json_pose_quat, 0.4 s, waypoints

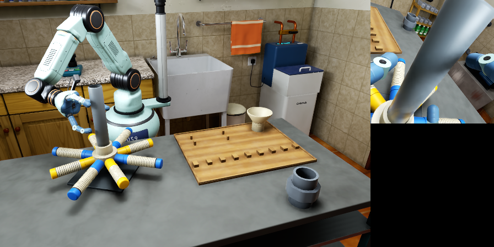R 503 -174 237, 71 68 -18, 69 -72 -1, 94, tips 0 -56 147, 47 28 147, -47 29 146. Base. Camera 1371 -152 594, -85 29 -44, 33 94 -2
{"arm": {"position": [0.503, -0.174, 0.237], "rotation": [0.241, -0.715, -0.282, -0.592], "gripper": 0.094, "thumb": [0.000, -0.056, 0.147], "index": [0.047, 0.028, 0.147], "middle": [-0.047, 0.029, 0.146]}, "base": [0.000, 0.000, 0.000]}

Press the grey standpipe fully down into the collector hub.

{"arm": {"position": [0.506, -0.168, 0.271], "rotation": [0.134, -0.874, -0.343, -0.316], "gripper": 0.093, "thumb": [0.000, -0.055, 0.147], "middle": [-0.048, 0.028, 0.146]}}
